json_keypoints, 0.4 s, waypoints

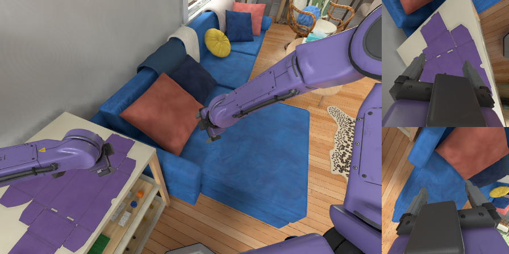R 541 -166 904, 46 10 -88, 86 19 47, 94. L 485 200 917, 46 11 -88, -86 -20 -47, 94. Base. Head -13 50. Camera 125 -17 1435, 63 -14 -77, -22 -98 0
{"right": {"points": [486.2, -178.6, 1009.8, 492.4, -176.8, 877.1, 590.6, -155.4, 930.9]}, "left": {"points": [430.0, 187.6, 1022.8, 435.7, 189.0, 890.1, 533.8, 211.8, 943.5]}, "base": [0.0, 0.0, 0.000], "head": [-0.224, 0.874]}

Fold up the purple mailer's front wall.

{"right": {"points": [486.1, -178.8, 1009.7, 492.3, -176.9, 877.0, 590.5, -155.5, 930.8]}, "left": {"points": [429.9, 187.5, 1022.8, 435.6, 188.9, 890.1, 533.7, 211.7, 943.5]}, "base": [94.7, 0.0, 0.001]}
